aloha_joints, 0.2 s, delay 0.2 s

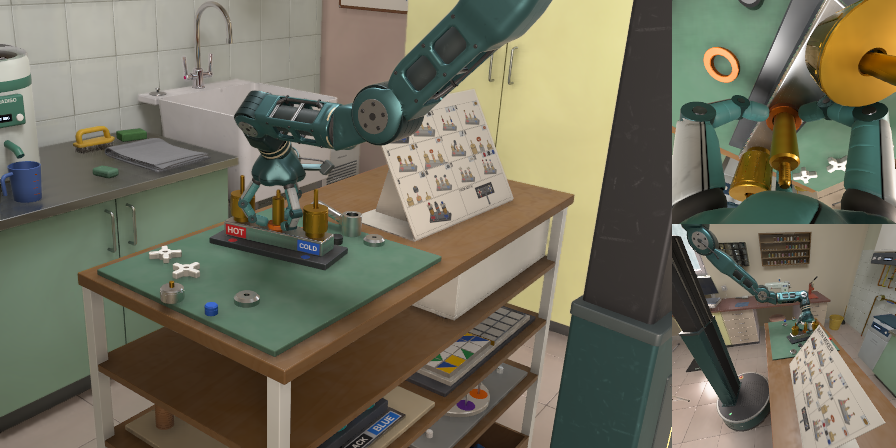R joints -10 36 52 -40 -84 -95, 583 15 57, 0 0 -100, -30 95 0, 38, tips 0 -27 136, 23 14 135, -23 13 136. Torso joints 832. Base. Camera -417 900 568, 65 -68 -35, -71 -70 4
[-0.169, 0.627, 0.912, -0.695, -1.460, -1.658, 0.25, 0.000, -0.027, 0.136, 0.023, 0.014, 0.135, -0.023, 0.013, 0.136, 0.832, 0.000, 0.000, 0.000]

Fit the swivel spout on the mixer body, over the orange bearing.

[-0.165, 0.610, 1.065, -0.690, -1.563, -1.749, 0.30, 0.000, -0.030, 0.137, 0.027, 0.015, 0.136, -0.026, 0.015, 0.137, 0.833, 0.000, 0.000, 0.000]
